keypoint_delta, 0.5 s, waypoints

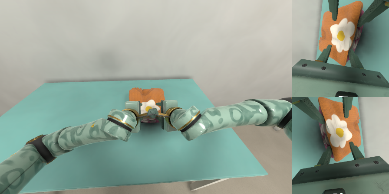R 62 355 301, -28 63 73, -3 -76 65, 56. L -28 356 298, 20 63 75, 3 76 -65, 56. Base. Head -3 41. Camera 462, 0 66 75, 100 0 0

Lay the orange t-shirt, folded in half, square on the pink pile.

R535422515505531423504571456 L464423510504529426502568458
